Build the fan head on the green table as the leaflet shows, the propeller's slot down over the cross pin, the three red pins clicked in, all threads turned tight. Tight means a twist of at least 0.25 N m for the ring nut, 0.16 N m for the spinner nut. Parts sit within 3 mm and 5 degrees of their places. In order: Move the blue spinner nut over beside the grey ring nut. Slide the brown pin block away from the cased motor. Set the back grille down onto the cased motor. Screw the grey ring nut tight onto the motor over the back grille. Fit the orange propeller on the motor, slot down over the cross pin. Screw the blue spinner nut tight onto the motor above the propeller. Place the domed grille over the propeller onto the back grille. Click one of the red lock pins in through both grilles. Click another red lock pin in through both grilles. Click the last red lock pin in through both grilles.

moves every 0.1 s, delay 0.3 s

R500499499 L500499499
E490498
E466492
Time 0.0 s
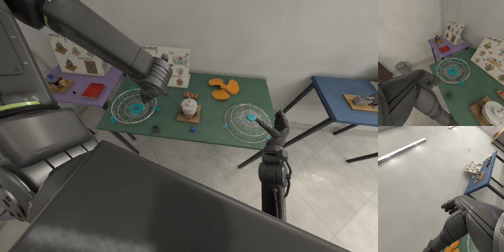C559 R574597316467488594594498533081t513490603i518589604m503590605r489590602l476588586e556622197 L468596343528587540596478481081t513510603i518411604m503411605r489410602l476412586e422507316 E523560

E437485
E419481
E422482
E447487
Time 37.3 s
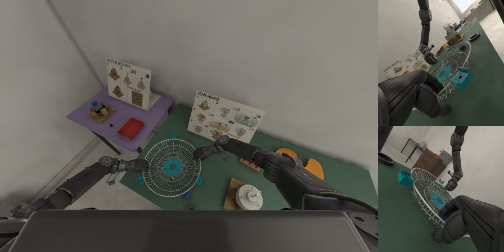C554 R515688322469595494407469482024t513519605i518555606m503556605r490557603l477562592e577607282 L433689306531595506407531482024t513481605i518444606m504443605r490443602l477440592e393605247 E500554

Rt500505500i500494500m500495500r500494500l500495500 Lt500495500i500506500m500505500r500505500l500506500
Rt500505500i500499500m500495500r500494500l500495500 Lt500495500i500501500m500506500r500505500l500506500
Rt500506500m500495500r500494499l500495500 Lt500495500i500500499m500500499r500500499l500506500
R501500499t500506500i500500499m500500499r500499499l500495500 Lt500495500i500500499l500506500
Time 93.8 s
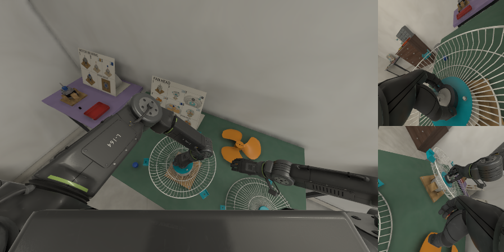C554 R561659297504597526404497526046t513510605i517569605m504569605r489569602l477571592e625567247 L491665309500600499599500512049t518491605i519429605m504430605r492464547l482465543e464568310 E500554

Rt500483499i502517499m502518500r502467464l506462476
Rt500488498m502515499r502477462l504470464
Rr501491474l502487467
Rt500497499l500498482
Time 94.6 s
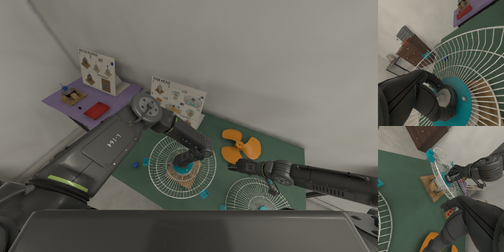C554 R561659297504597526404497526081t513490603i520587605m506589605r491533560l482533554e625567247 L491665309500600500599500513049t516491605i519430605m504430605r492464547l482465543e464568310 E500554

R507507518489502502500t500501500i500502499m500499500 L499500498499502500500t499501500i499499500
R509508523487502502500i500503499m500499500 L499498499t498501500i500498500m500498500
R514512534486502503500 L499487499500501500500t498501500i500497500m500497500
R518517546485503503500 L499475499502499499500t498506500i500494500m500494500r500501501l500500501
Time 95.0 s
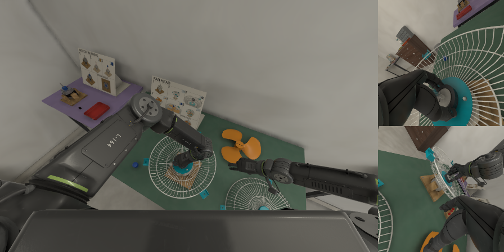C554 R562660298504597522404498527077t513495605i519582606m506587605r491533556l482533550e624567249 L491665309500600500599500512051t518493605i520429605m504429606r492464547l482465543e464568310 E500554

R520519554488504504500 L498466499504492498500t497511499i500490500m501490500r500502503l501502502
R521520557492505503500 L496463500506484496500t497508500i500493500m501493500r500501505l500502504
R522521557497505502500 L494466502508475494500t497504500i500498500l500501503
R522523557502505499500e473528530 L492471504509468492500r500500502l500500502
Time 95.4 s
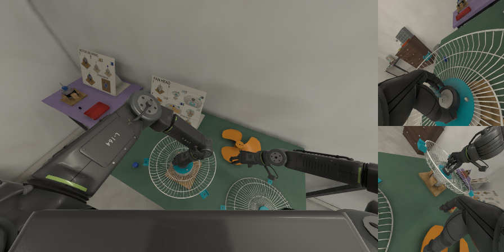C554 R567665308503600507404500529079t513493604i519582606m505586605r491533556l482533550e622570258 L491662309500600499599500511057t516495605i520425605m504426606r492464547l482465543e463566311 E500554

R523524556508505497500e472529527 L491477507510464491500t499499500r500500502l500499503e472476505
R523523554514505494500e473527522 L490481510509462491500e470479504
R521521547518504493500e477525514 L490483513507461490500e464487502
R517518538520504492500e485516508 L489486516506461490500r500500502l500500501e459494500
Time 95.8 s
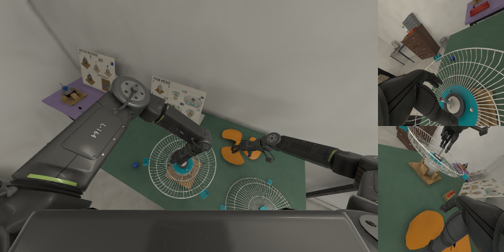C554 R574672326500600500406499534079t513493604i519582606m505586605r491533556l482533550e614579268 L490651310505600508594493533071t513503605i519420606m505419606r492466552l482467546e456557313 E500554

R511512524515503493500e488516502 L489488518505461489500
L488491519504461489500r500500502l501501501
L488492521503462488500
L488495521501462488500
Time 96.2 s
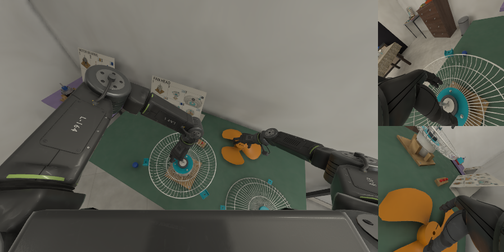C554 R582679343505599516407499538079t513493604i519582606m505586605r491533556l482533550e607587273 L487645314509597520571479567070t513503604i519420606m505419606r492466553l482466549e445551314 E500554

L488496522500462487500
L488498523500461487500
L488500522499461486500
L488501522498462486500
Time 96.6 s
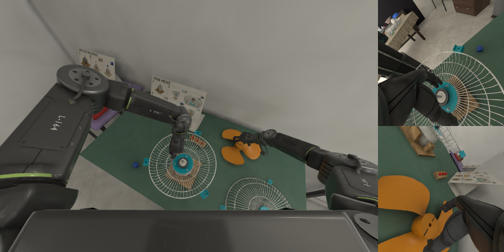C554 R584681346510597523408500539079t513493604i519582606m505586605r491533556l482533550e606589273 L484643321511595528534470589070t513503604i519420606m505419606r492466555l482467550e432551313 E500554

L488502522498462486500
L488502521497462486500
L488503520496462486500
L488504518496463486500
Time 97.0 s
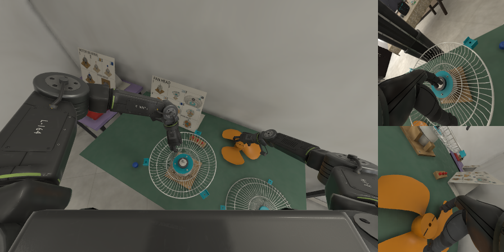C554 R584681346510597523408500539079t513493604i519582606m505586605r491533556l482533550e606589273 L481642329512594532489469595070t513503604i519420606m505419606r492466555l482467550e420554310 E500554

L488505518495463486500
L488505517495463486500
L488505515495462486500
L488505514494462486500
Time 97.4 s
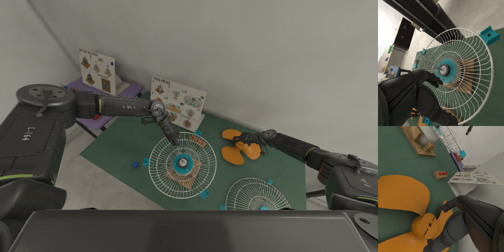C554 R584681346510597523408500539079t513493604i519582606m505586605r491533556l482533550e606589273 L478644336512594533447478582070t513503604i519420606m505419606r492466555l482467550e411558305 E500554

L488505513494462486500
R500499499 L488506511493462486500
L488505510494462486500
L488505509494463486500e485509485
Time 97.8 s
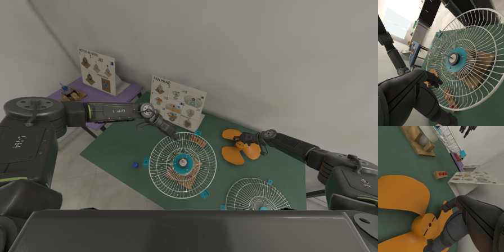C554 R584681346510597523408500539079t513493604i519582606m505586605r491533556l482533550e606589273 L474645341513594532416493553070t513503604i519420606m505419606r492466555l482467550e403563300 E500554

L488505508493463487500e487505487
L487505507493462487500
L487504506493462488500
L486503505494462488500
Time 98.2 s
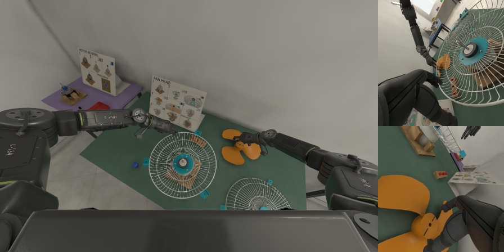C554 R584681346510597523408500539079t513493604i519582606m505586605r491533556l482533550e606589273 L471647345514594530402510514070t513503604i520420606m505419606r492466555l482467550e397567295 E500554

L486501504494462489500
L485500503495461489500
L484499503495461490500
L482497504497461491500
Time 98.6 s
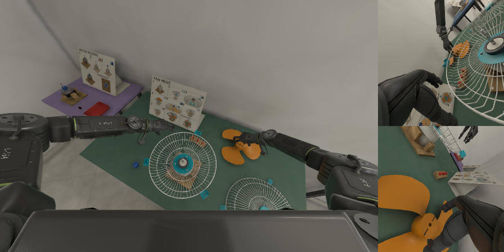C554 R584681346510597523408500539079t513493604i519582606m505586605r491533556l482533550e606589273 L467649348515595528407523472070t513503604i520420606m505419606r492466555l482467550e394567292 E500554

L479495504498460493500
L477492504501460495500e498500498
L477490505503463497500e499501499
L478488505505468499500e501503500
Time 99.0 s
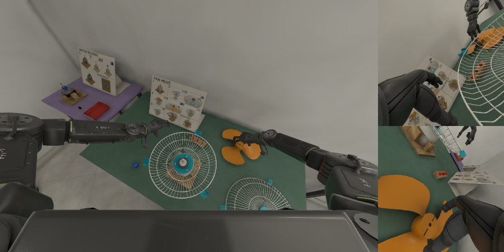C554 R584681346510597523408500539079t513493604i519582606m505586605r491533556l482533550e606590273 L462649350514595529431530434070t513503604i520420606m505419606r492466555l482467550e392565290 E500554

L484491504504478500500e501503500
Le501503500
hold
hold
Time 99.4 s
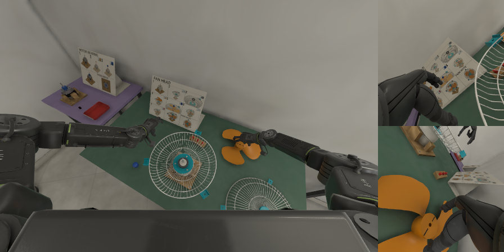C554 R584681346510597523408500539079t513493604i519582606m505586605r491533556l482533550e606589273 L455646352506594535465534413070t513503604i520420606m505419606r492466555l482467550e391565289 E500554

hold
hold
hold
hold
